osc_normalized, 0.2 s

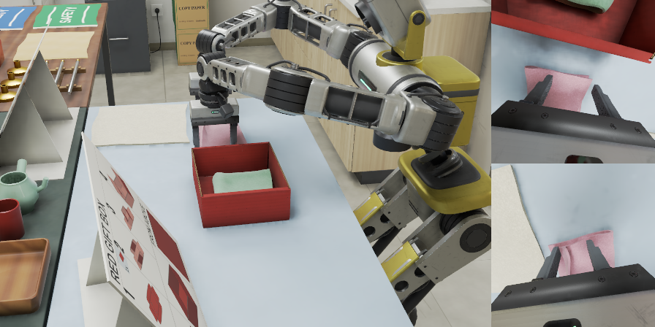R 439 -295 20, 4 -1 -100, -100 1 -4, 50. L 452 -76 34, 0 0 -100, 100 0 0, 75. Base. Camera 602 1300 739, -14 -87 -48, -99 16 -1

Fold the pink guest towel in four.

[0.001, 0.004, 0.000, 0.000, 0.000, 0.000, 0.09, 0.000, 0.000, 0.000, 0.000, 0.000, 0.000, -0.37, 0.000, 0.000, 0.000]
